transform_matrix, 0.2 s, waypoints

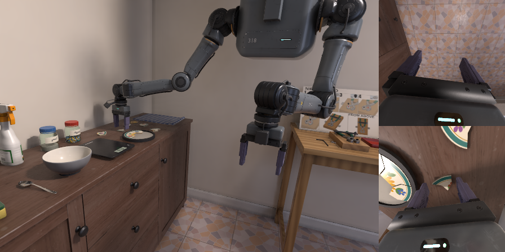R 249 -730 835, 0 -1 -100, 8 -100 1, 68. L 454 95 909, 0 0 -100, 0 100 0, 94. Base. Camera 1053 193 1171, -84 -48 -26, -51 86 5
right matrix: 0.997 0.076 0.000 0.249 0.076 -0.997 -0.007 -0.730 0.000 0.007 -1.000 0.835; gripper: 0.068
left matrix: -1.000 0.000 0.000 0.454 0.000 1.000 0.000 0.095 0.000 0.000 -1.000 0.909; gripper: 0.094
base: 0.000 0.000 0.000

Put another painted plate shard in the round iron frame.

right matrix: 0.998 0.067 0.000 0.249 0.067 -0.998 -0.007 -0.729 0.000 0.007 -1.000 0.828
left matrix: -1.000 0.000 0.000 0.454 0.000 1.000 0.000 0.096 0.000 0.000 -1.000 0.909
